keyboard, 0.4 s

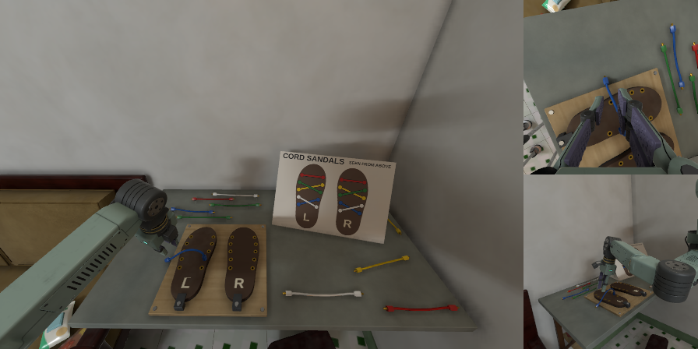R -283 493 374, -16 95 27, 34 -21 92, 23. Base. Camera 609, 0 54 84, 100 0 0

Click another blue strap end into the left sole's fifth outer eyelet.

> a11 f28 w2 i3 q13 l5
